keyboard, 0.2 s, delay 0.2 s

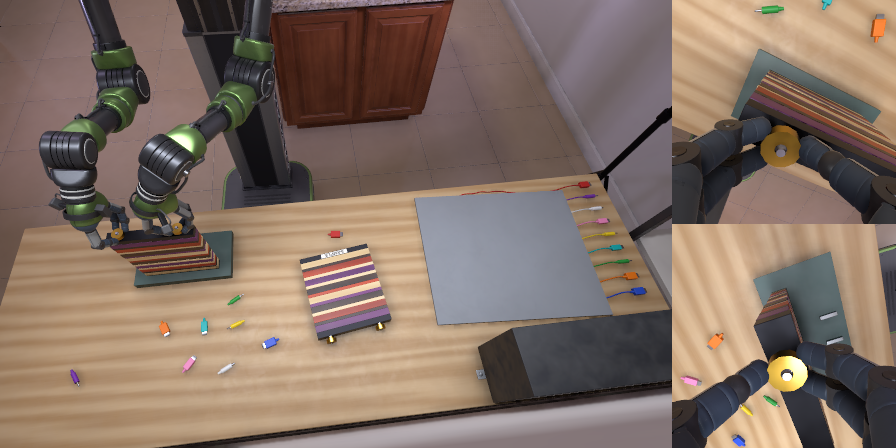R -527 795 400, 0 100 0, 12 0 99, 18, tips 0 -18 145, 12 17 146, -12 18 146. L -389 796 416, 0 100 0, -89 0 -46, 18, tips 0 18 144, 12 -18 146, -12 -17 146. Base. Camera 1923, 0 88 47, 100 0 0

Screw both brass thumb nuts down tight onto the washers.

R> x15 L> x15
